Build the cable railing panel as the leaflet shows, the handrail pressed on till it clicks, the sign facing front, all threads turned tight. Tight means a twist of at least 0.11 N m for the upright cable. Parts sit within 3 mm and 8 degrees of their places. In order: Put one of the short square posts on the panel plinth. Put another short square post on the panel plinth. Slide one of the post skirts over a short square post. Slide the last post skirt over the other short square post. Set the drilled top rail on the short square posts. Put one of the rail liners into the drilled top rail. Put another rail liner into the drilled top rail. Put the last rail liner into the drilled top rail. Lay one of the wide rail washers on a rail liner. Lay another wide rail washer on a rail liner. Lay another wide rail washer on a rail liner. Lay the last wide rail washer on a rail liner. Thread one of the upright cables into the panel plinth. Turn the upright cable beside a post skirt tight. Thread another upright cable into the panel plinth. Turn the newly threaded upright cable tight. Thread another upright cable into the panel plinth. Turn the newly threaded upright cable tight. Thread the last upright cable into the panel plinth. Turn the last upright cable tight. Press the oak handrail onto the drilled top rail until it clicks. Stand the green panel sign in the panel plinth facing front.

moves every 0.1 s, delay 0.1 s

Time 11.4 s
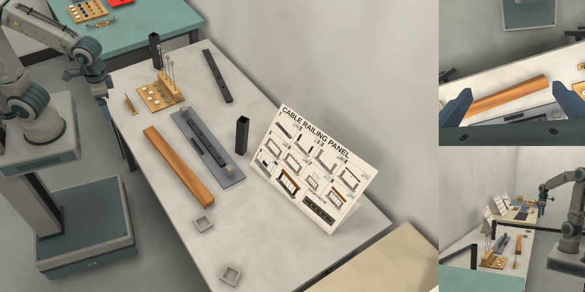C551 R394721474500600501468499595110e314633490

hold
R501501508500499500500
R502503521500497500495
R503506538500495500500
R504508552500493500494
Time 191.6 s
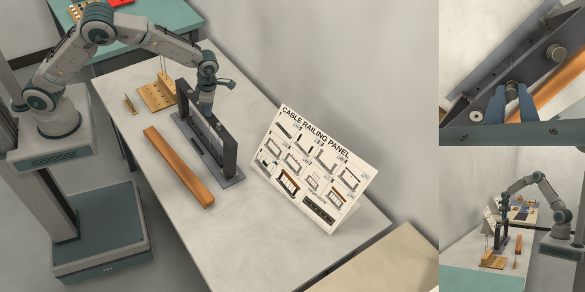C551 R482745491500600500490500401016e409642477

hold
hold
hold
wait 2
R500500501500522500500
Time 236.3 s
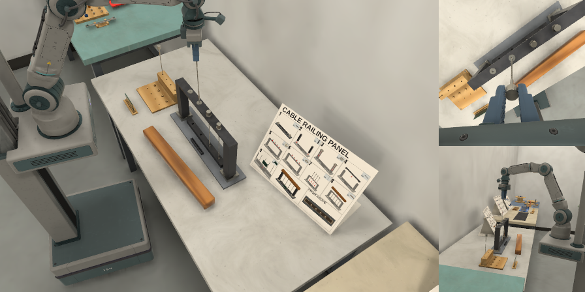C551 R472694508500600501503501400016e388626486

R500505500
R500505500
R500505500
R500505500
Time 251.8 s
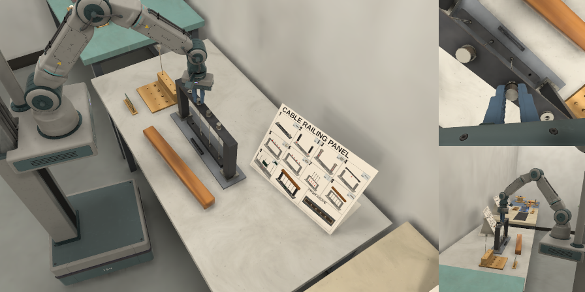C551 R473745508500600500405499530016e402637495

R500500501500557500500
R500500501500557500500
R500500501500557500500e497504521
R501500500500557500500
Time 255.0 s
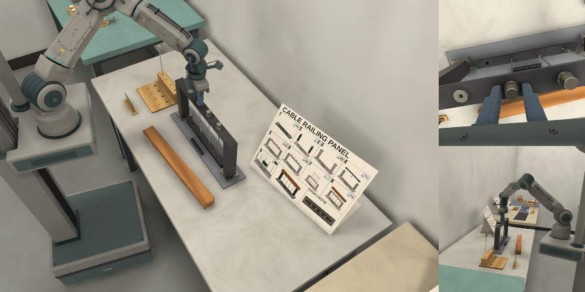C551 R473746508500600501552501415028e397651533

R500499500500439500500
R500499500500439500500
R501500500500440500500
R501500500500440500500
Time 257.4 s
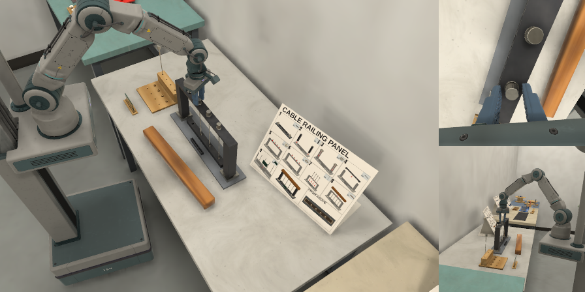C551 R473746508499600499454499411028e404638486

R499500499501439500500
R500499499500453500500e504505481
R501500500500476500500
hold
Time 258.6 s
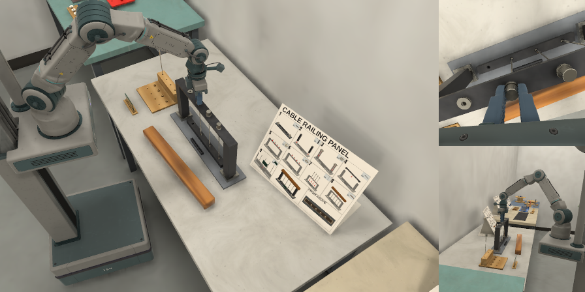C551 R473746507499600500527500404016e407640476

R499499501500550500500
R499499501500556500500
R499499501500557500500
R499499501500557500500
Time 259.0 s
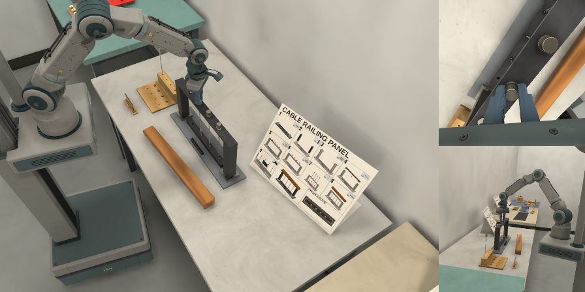C551 R473746507499600500458500409016e406639480

R500499501500557500500
R500499501500557500500
R500499501500557500500
R500499501500557500500
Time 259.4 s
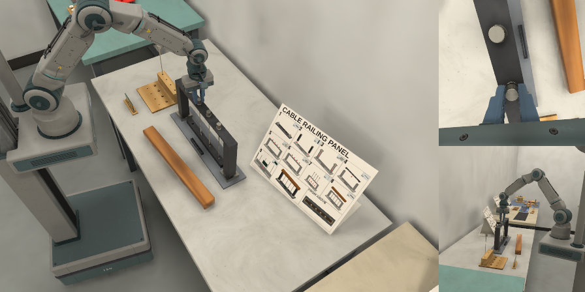C551 R473746507499600500405500469016e404638487

R500499501500557500500
R500499501500557500500
R500499501500557500500
R500499501500556500500
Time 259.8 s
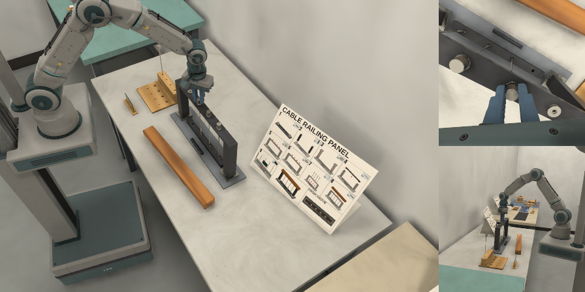C551 R473746508500600501413499549016e403637493

R500499501500556500500
R500499501500557500500
R500499500500557500500
R500499500500557500500
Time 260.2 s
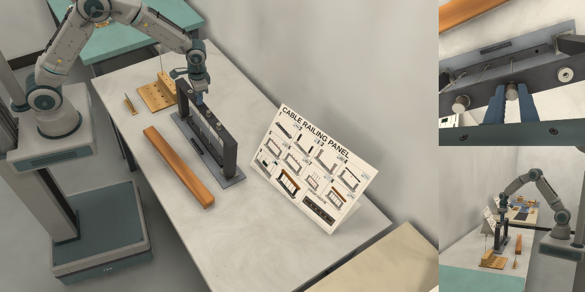C551 R473746508500600501476499597016e401637500

R500499500500557500500
R500500500500556500500
R500500500500556500500
R500500500500557500500
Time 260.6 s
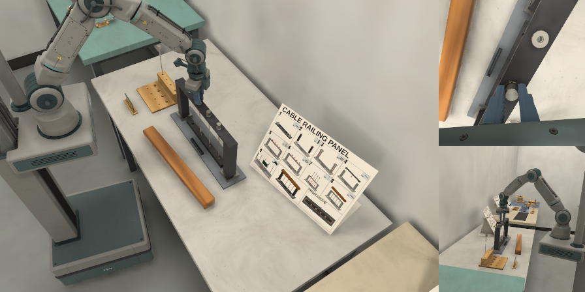C551 R473746508500600501555500584016e400639507

R500500500500557500500e498507522
R500500500500557500500
R500500500499556500500
R500500500499556500500
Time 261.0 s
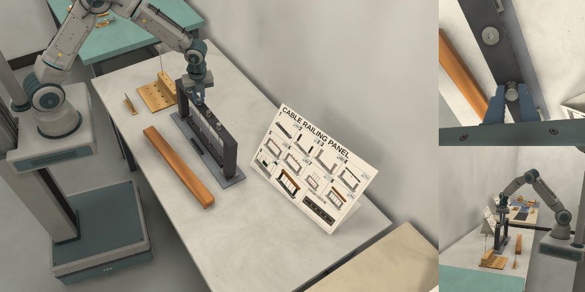C551 R473746508500600501599500517016e399641515

R500500500500557500500
R500500500500557500500
R499500500500557500500
R499500500500556500500
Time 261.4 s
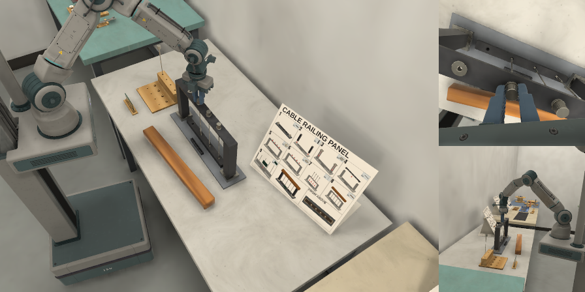C551 R473746508499600501580501439016e398645523

R499500500499556500500e498515524
R499500500499557500500
R499500500499545500500
R499500500500523500500
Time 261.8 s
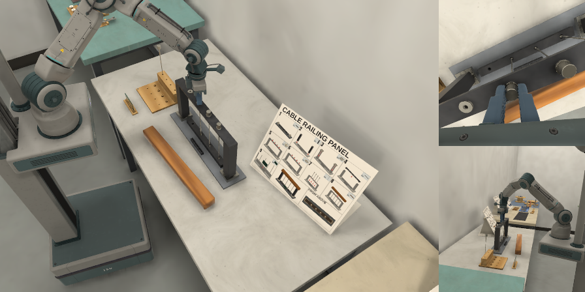C551 R473746508500600501511501401016e398650532

hold
hold
R499500500500499500512
hold
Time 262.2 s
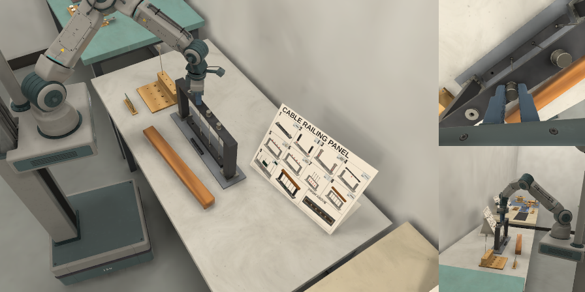C551 R473746508500600501500501400022e398652533

R500499500500496500500
R500500499500476500500
R500500499500453500500e501491488
R500500499500442500500
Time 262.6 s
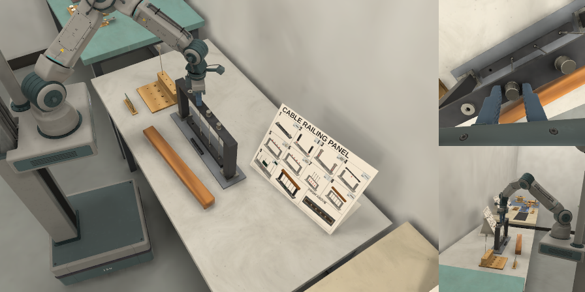C551 R473746508500600501523501403028e398651532

R501500499500440500500
R501499500500439500500
R501499500500439500500
R500499500500439500500
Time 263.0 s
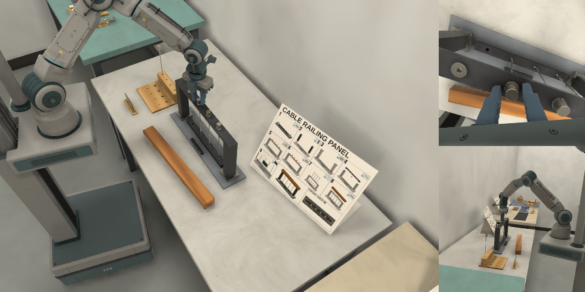C551 R473746508500600501589500455028e398646525

R500500500500440501500
R500500500500440501500
R501500500500440500500
R501499500500440500500
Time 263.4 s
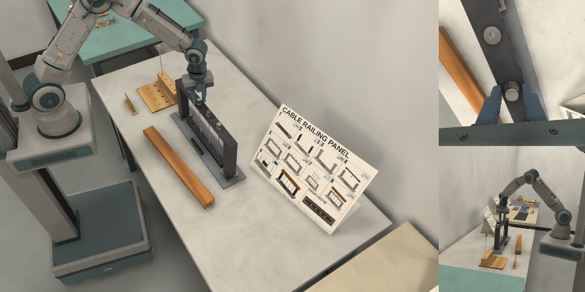C551 R473746508499600500592501539028e399642516

R500500500500439500500
R500500501500439501500e502496484
R500500501500440501500
R500500501500440501500
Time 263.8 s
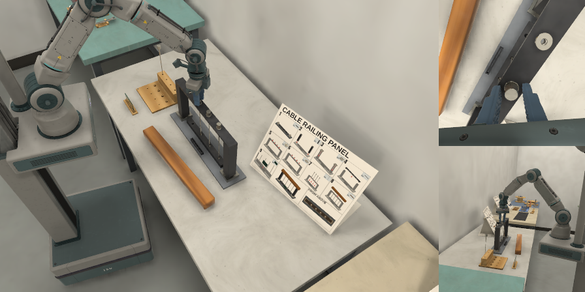C551 R473746508500600500528500596028e400639508

R499500500501440500500
R499499499501440500500
R499499500500439500500
R500500501500439500500
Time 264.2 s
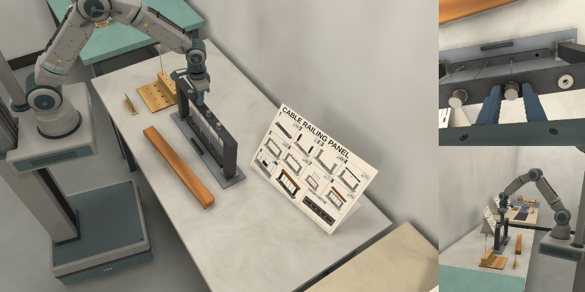C551 R473746508500600500445500583028e401637500

R500501500500440500500
R500500499500440500500
R499500500500440500500e503500486
R499500500500439500500
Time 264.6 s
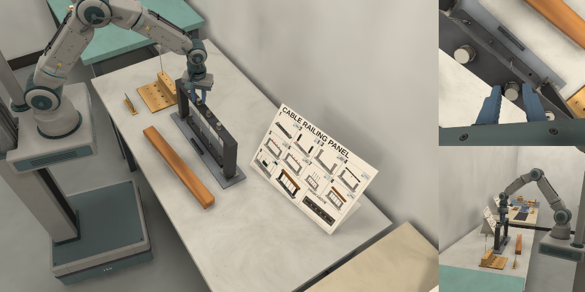C551 R473746508500600500401500511028e403637493

R499500500500439500500
R500500499500440501500
R500500499500440501500
R500500500500440500500
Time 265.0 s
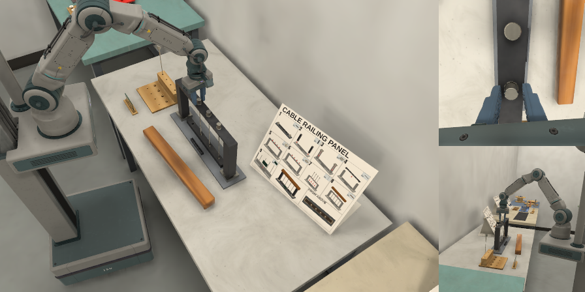C551 R472746508499600500428499431028e404638486

R500499500500440500500
R500500500500440500500
R500500499501443500500
R500500499501463500500
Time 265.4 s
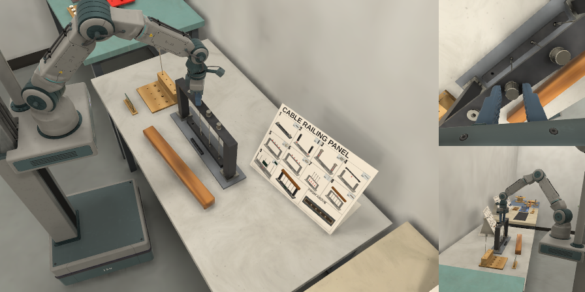C551 R472746508499600499507499400028e406639478

hold
R500500501
hold
hold
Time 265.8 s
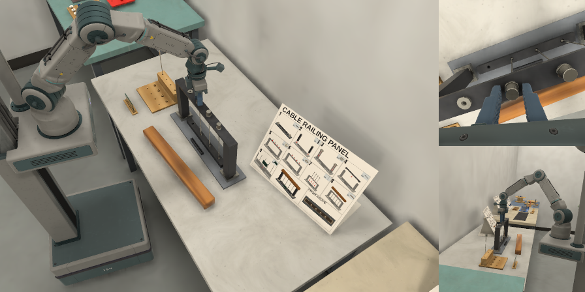C551 R472746507499600500528500404028e407640475

hold
R500500500500500500479
Re501502495
hold
hold
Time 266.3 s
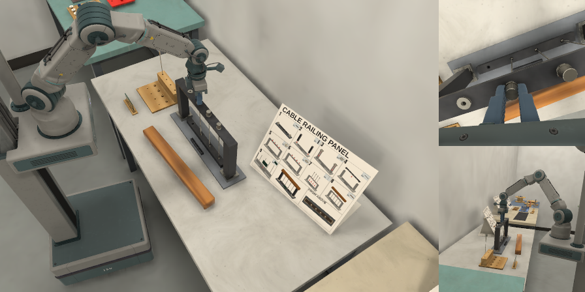C551 R472746507499600500528500404016e407640474

R500499500500512500500e500501499
R500499501500533500500
R500499501500548500500
R500499501500554500500
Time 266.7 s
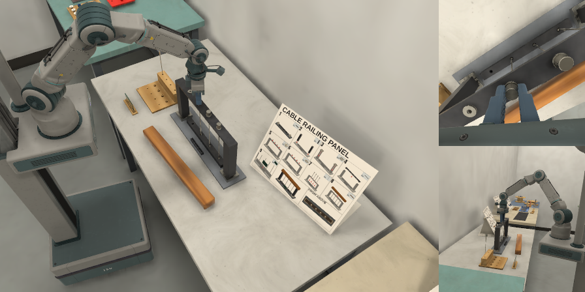C551 R472746507499600500498500400016e407640474

R500499501500555500500
R500500501500555500500
R500500501500554500500
R500500501500554500500
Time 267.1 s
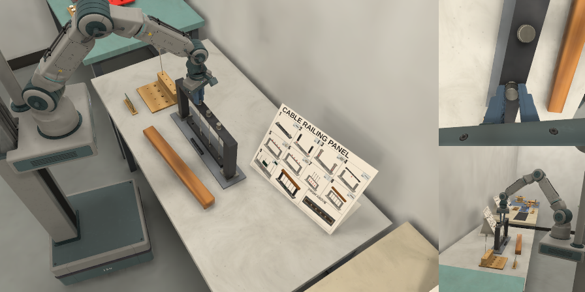C551 R473746508499600500428500431016e405639481

R500500501500554500500
R500500501500555500500
R500500501499555500500
R500500500499554500500
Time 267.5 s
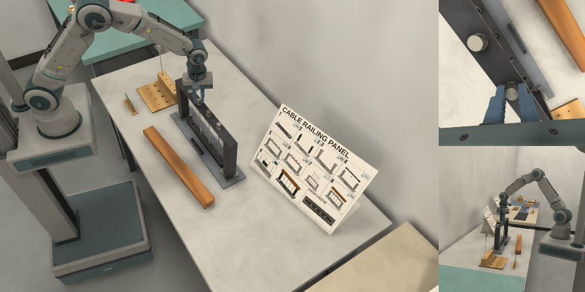C551 R473746508500600501400500503016e404638488

R500500500500554500500
R500500500500555500500
R500500500500555500500
R500500500500554500500
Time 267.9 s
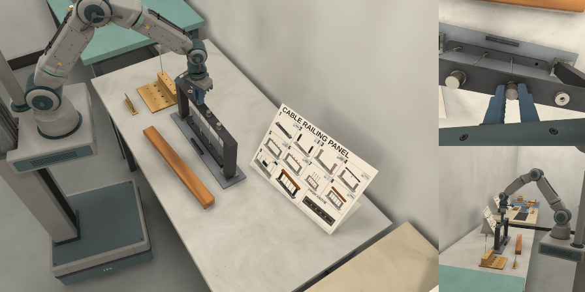C551 R473746508500600500432500573016e403637494

R500500500500554500500
R500500500500555500500
R500500500500555500500
R500500500500554500500
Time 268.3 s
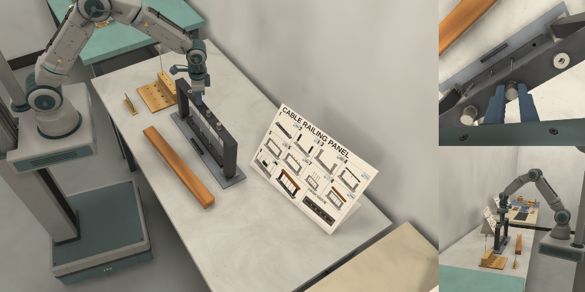C551 R473746508500600500504500600016e401638501

R500500500499554500500
R500500500499555500500
R500500500500555500500
R500500500500555500500
